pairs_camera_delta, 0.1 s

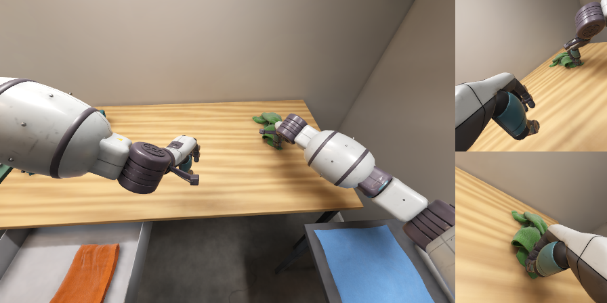R 234 -36 901, 2 61 79, 25 -77 59, 0, tips 23 55 153, 30 66 155, 10 58 153. L -121 45 631, 4 49 87, -16 86 -48, 30, tips 21 -33 153, 30 -83 154, 6 -84 154. Base. Head 0 49. Camera 1498, 0 -66 -75

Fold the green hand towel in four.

R: position x=+0 y=-2 z=-2 rotation rx=+0.0 ry=-0.3 rz=-0.4 thumb thumb_x=+1 thumb_y=+16 thumb_z=-8 index index_x=-1 index_y=-12 index_z=-6 middle middle_x=-3 middle_y=+0 middle_z=-2 | L: position x=+0 y=+0 z=+1 grip=+1 thumb thumb_x=+0 thumb_y=+0 thumb_z=+0 | base forward=+0 left=+0 turn_left=+0.0
